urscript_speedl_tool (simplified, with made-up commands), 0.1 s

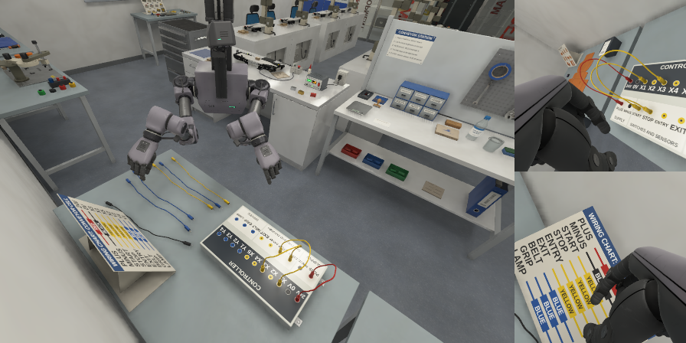R -391 636 632, -29 96 -8, -18 -13 -97, 11, tips 15 28 124, 22 65 125, 5 43 74, -11 40 66, -27 38 59. L 87 634 641, 30 95 -3, -32 14 94, 11, tips 15 -28 124, 22 -65 126, 5 -44 74, -11 -40 66, -27 -38 60. Base. Camera 936, 4 68 73, 100 -6 0

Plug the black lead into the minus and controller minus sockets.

right: speedl(in_tool([0.000, 0.000, 0.000, 0.00, 0.00, 0.00]), a=5)
right: rq_move(224)
right: set_thumb([0.000, 0.000, 0.000])
right: set_index([0.000, 0.000, 0.000])
right: set_middle([0.000, 0.000, 0.000])
right: set_ring([0.000, 0.000, 0.000])
right: set_little([0.000, 0.000, 0.000])
left: speedl(in_tool([0.000, 0.000, 0.000, 0.00, 0.00, 0.00]), a=5)
left: rq_move(225)
left: set_thumb([0.000, 0.000, 0.000])
left: set_index([0.000, 0.000, 0.000])
left: set_middle([0.000, 0.000, 0.000])
left: set_ring([0.000, 0.000, 0.000])
left: set_little([0.000, 0.000, 0.000])
set_base([-0.040, 0.100, -0.18])
